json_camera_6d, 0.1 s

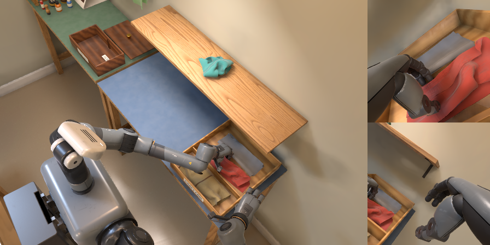R 244 303 1234, 22 14 96, 58 -81 -2, 56, tips 17 10 124, 27 83 125, 6 83 124, -16 83 121. L 196 187 1576, 5 55 83, -76 56 -32, 46, tips 17 -17 123, 26 -78 124, 6 -80 124, -15 -76 121. Base. Camera 2259, 5 -57 -82
{"right": {"position": [0.244, 0.303, 1.234], "rotation": [-0.784, -0.563, 0.264, 0.579, -0.815, -0.017], "gripper": 0.056, "thumb": [0.017, 0.010, 0.124], "index": [0.027, 0.083, 0.125], "middle": [0.006, 0.083, 0.124], "ring": [-0.016, 0.083, 0.121]}, "left": {"position": [0.196, 0.187, 1.576], "rotation": [0.647, 0.617, -0.448, -0.760, 0.563, -0.323], "gripper": 0.046, "thumb": [0.017, -0.017, 0.123], "index": [0.026, -0.078, 0.124], "middle": [0.006, -0.080, 0.124], "ring": [-0.015, -0.076, 0.121]}, "base": [0.000, 0.000, 0.000]}

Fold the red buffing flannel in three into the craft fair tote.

{"right": {"position": [0.244, 0.303, 1.234], "rotation": [-0.784, -0.563, 0.264, 0.579, -0.815, -0.017], "gripper": 0.056, "thumb": [0.017, 0.010, 0.124], "index": [0.027, 0.083, 0.125], "middle": [0.006, 0.083, 0.124], "ring": [-0.016, 0.083, 0.121]}, "left": {"position": [0.199, 0.185, 1.576], "rotation": [0.647, 0.613, -0.453, -0.760, 0.569, -0.315], "gripper": 0.045, "thumb": [0.017, -0.017, 0.123], "index": [0.027, -0.078, 0.124], "middle": [0.006, -0.078, 0.124], "ring": [-0.016, -0.078, 0.121]}, "base": [0.000, 0.000, 0.000]}
